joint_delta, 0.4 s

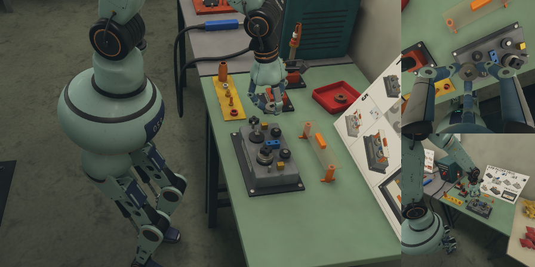R joints 2 9 123 2 29 113, 425 -14 137, 20 1 -98, -45 -89 -10, 34, tips 0 -25 146, 22 13 146, -21 12 146. Torso joints 287. Base. Camera 505 -887 828, -23 70 -68, 95 31 0

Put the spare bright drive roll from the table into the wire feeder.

R558558451484607544485t500512495i484492493m514494494
